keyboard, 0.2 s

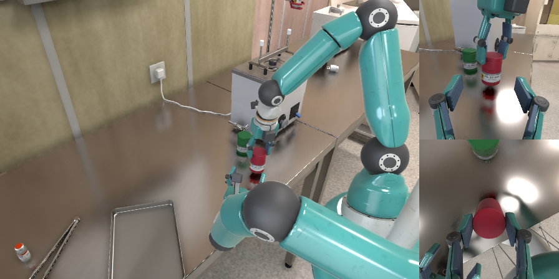R 155 618 767, -4 99 15, 97 0 25, 49. L 113 630 674, 35 0 94, 94 0 -35, 78. Camera 710, 0 60 80, 100 0 0

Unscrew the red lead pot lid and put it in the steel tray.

R> f15 x9
